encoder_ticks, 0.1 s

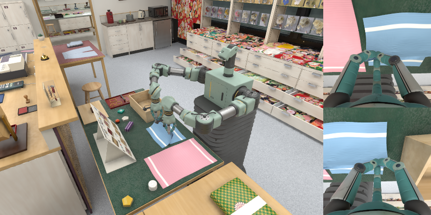R joints 99 46 -104 110 -116 97 -24, 470 -227 87, 1 0 -100, -52 -85 0, 2, tips 0 -2 147, 6 7 146, -13 8 147. L joints 87 7 -87 91 -131 114 -15, 472 -46 88, 1 0 -100, 47 -88 0, 2, tips 0 1 147, 7 -7 147, -14 -9 146. Torso joints 305. Base. Camera 998 865 972, -39 -74 -55, -87 49 -4
3179,2567,864,3300,725,3150,1771,2,0,-2,147,6,7,146,-13,8,147,3038,2122,1064,3082,553,3344,1873,2,0,1,147,7,-7,147,-14,-9,146,305,0,0,2048

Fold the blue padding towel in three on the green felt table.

3163,2614,867,3446,693,3150,1885,0,0,11,139,-7,-4,137,2,-1,138,2999,2139,1079,3221,512,3379,1963,0,0,-11,140,-7,4,138,0,-1,139,305,0,0,2048
